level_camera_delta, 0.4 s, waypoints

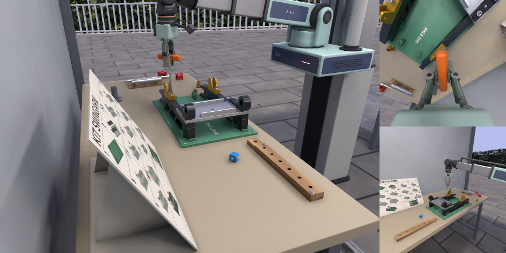R -82 224 1032, -1 100 1, -42 0 -91, 16. Base. Camera 1237, -1 43 91, 100 3 0

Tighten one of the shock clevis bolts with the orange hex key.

R500504500500490500485 B500500500
